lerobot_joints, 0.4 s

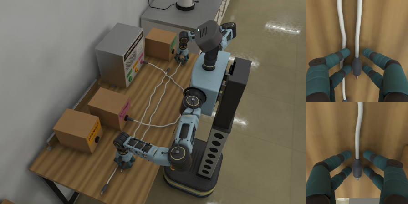R joints 96 106 -114 125 75 -77 22, 305 -442 866, 0 -4 -100, 100 -2 0, 20, tips 19 -18 131, 19 19 131, -19 21 131, -19 -19 131. L joints 96 104 -112 113 80 -76 10, 329 491 868, 1 3 -100, -100 2 -1, 22, tips 19 17 131, 19 -21 130, -19 -19 131, -19 19 131. Torso joints 694. Base. Camera -49 1010 2118, 24 -60 -76, -93 -38 0
{"right_j1.pos": 96.0, "right_j2.pos": 106.4, "right_j3.pos": -114.0, "right_j4.pos": 124.6, "right_j5.pos": 75.5, "right_j6.pos": -77.0, "right_j7.pos": 21.9, "right_grip.pos": 18, "right_thumb_x.pos": 18.5, "right_thumb_y.pos": -17.7, "right_thumb_z.pos": 131.1, "right_index_x.pos": 18.6, "right_index_y.pos": 19.0, "right_index_z.pos": 131.0, "right_middle_x.pos": -18.6, "right_middle_y.pos": 20.9, "right_middle_z.pos": 130.7, "right_ring_x.pos": -18.6, "right_ring_y.pos": -18.8, "right_ring_z.pos": 131.2, "left_j1.pos": 96.5, "left_j2.pos": 103.6, "left_j3.pos": -112.5, "left_j4.pos": 112.6, "left_j5.pos": 80.2, "left_j6.pos": -75.6, "left_j7.pos": 9.6, "left_grip.pos": 20, "left_thumb_x.pos": 18.8, "left_thumb_y.pos": 17.4, "left_thumb_z.pos": 130.9, "left_index_x.pos": 18.6, "left_index_y.pos": -20.9, "left_index_z.pos": 130.4, "left_middle_x.pos": -18.6, "left_middle_y.pos": -18.8, "left_middle_z.pos": 131.0, "left_ring_x.pos": -18.6, "left_ring_y.pos": 18.8, "left_ring_z.pos": 130.9, "t1.pos": 693.8, "forward.pos": 0.0, "left.pos": 0.0, "turn_left.pos": 0.0}

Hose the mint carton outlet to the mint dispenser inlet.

{"right_j1.pos": 98.3, "right_j2.pos": 106.4, "right_j3.pos": -116.7, "right_j4.pos": 124.4, "right_j5.pos": 74.7, "right_j6.pos": -77.0, "right_j7.pos": 21.9, "right_grip.pos": 7, "right_thumb_x.pos": 18.5, "right_thumb_y.pos": -10.6, "right_thumb_z.pos": 131.1, "right_index_x.pos": 18.6, "right_index_y.pos": 12.0, "right_index_z.pos": 131.1, "right_middle_x.pos": -18.6, "right_middle_y.pos": 20.2, "right_middle_z.pos": 130.7, "right_ring_x.pos": -18.6, "right_ring_y.pos": -11.1, "right_ring_z.pos": 131.2, "left_j1.pos": 96.0, "left_j2.pos": 103.1, "left_j3.pos": -113.1, "left_j4.pos": 112.4, "left_j5.pos": 79.6, "left_j6.pos": -74.8, "left_j7.pos": 9.5, "left_grip.pos": 10, "left_thumb_x.pos": 18.9, "left_thumb_y.pos": 11.3, "left_thumb_z.pos": 131.2, "left_index_x.pos": 18.6, "left_index_y.pos": -15.0, "left_index_z.pos": 131.4, "left_middle_x.pos": -18.6, "left_middle_y.pos": -16.0, "left_middle_z.pos": 131.1, "left_ring_x.pos": -18.6, "left_ring_y.pos": 14.6, "left_ring_z.pos": 131.0, "t1.pos": 694.3, "forward.pos": 0.0, "left.pos": -0.1, "turn_left.pos": 0.0}
